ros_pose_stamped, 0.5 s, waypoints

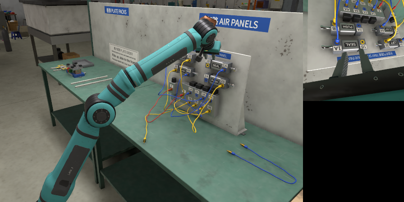R 926 145 1313, 50 57 -65, -75 66 0, 28. Base. Camera 318 -902 1597, 25 88 -41, 96 -28 0
pose: {position: {x: 0.9260, y: 0.1452, z: 1.3132}, orientation: {x: -0.376, y: 0.826, z: 0.174, w: 0.382}}
gripper: {position: 0.0275}
base: {forward: 0.0000, left: 0.0000, turn_left: 0.000}

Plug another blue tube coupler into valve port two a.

pose: {position: {x: 0.9781, y: 0.0044, z: 1.2563}, orientation: {x: -0.485, y: 0.763, z: 0.231, w: 0.360}}
base: {forward: -0.0001, left: -0.0001, turn_left: 0.000}
